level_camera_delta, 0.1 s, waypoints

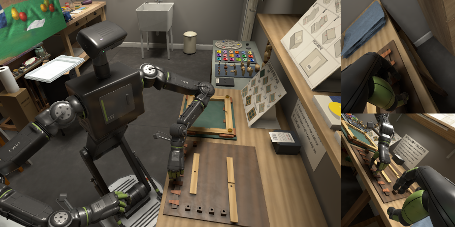R -205 774 439, 41 86 30, 70 -51 50, 36, tips 15 22 124, 24 72 125, 6 72 125, -10 40 66, -22 39 59. L -14 887 658, 0 100 0, 15 0 99, 18, tips 15 -24 124, 15 -70 125, 6 -43 75, -10 -40 66, -22 -39 59. Base. Camera 926, -2 61 79, 100 3 0

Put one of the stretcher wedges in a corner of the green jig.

R500500501500500500501t500500500i500500500m500501500r500500500l500500500 L540490510i500500500m500500500r500500500l501499500 B500500500
